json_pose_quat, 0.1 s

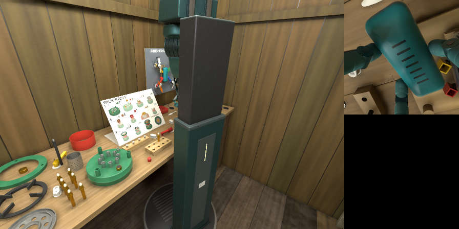R 397 -288 884, 15 5 -99, -59 -80 -13, 61, tips 0 -36 152, 39 22 153, -31 18 152. Base. Camera -583 489 1352, 75 -53 -40, -57 -82 1
{"arm": {"position": [0.397, -0.288, 0.884], "rotation": [0.046, -0.945, 0.317, -0.065], "gripper": 0.061, "thumb": [0.000, -0.036, 0.152], "index": [0.039, 0.022, 0.153], "middle": [-0.031, 0.018, 0.152]}, "base": [0.000, 0.000, 0.000]}

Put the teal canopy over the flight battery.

{"arm": {"position": [0.378, -0.331, 0.874], "rotation": [0.028, -0.940, 0.338, -0.041], "gripper": 0.047, "thumb": [0.000, -0.034, 0.152], "index": [0.032, 0.018, 0.152], "middle": [-0.027, 0.015, 0.151]}}
